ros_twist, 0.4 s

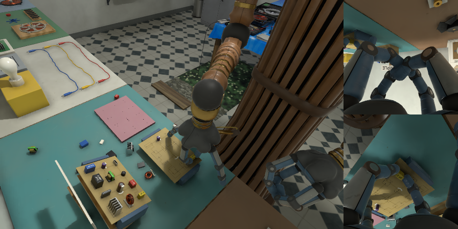R 454 40 54, -1 1 -100, 99 16 -1, 16, tips 0 -17 178, 127 0 171, 0 19 178, -127 0 171. L 393 275 133, 72 -26 -64, -18 82 -54, 0, tips 0 -3 135, 8 6 152, -2 -6 153, -6 7 153. Base. Camera 765 309 652, -42 -57 -70, -84 54 6

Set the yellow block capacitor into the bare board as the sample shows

right_twist: {linear: {x: 0.000, y: 0.000, z: 0.000}, angular: {x: 0.00, y: 0.00, z: 0.00}}
right_gripper: {position: 0.017}
right_thumb: {thumb_x: 0.000, thumb_y: -0.011, thumb_z: 0.005}
right_index: {index_x: 0.000, index_y: 0.000, index_z: 0.000}
right_middle: {middle_x: 0.000, middle_y: 0.015, middle_z: 0.006}
right_ring: {ring_x: 0.000, ring_y: 0.000, ring_z: 0.000}
left_twist: {linear: {x: 0.000, y: 0.000, z: 0.000}, angular: {x: 0.00, y: 0.00, z: 0.00}}
left_gripper: {position: 0.000}
left_thumb: {thumb_x: 0.000, thumb_y: 0.000, thumb_z: 0.000}
left_index: {index_x: 0.000, index_y: 0.000, index_z: 0.000}
left_middle: {middle_x: 0.000, middle_y: 0.000, middle_z: 0.000}
left_ring: {ring_x: 0.000, ring_y: 0.000, ring_z: 0.000}
cmd_vel: {linear: {x: 0.000, y: 0.000}, angular: {z: 0.000}}
